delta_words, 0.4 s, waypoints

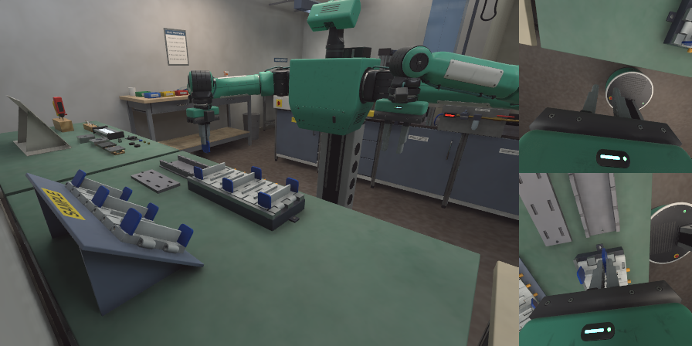R -202 254 940, -1 100 0, 67 1 74, 5. L 355 199 670, 0 100 0, -76 -1 65, 26. Base. Camera 409, 0 38 93, 100 0 0

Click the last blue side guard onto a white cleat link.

R right 79 down 36 near 13 tipaway 0 close 5 L right 0 B500500500
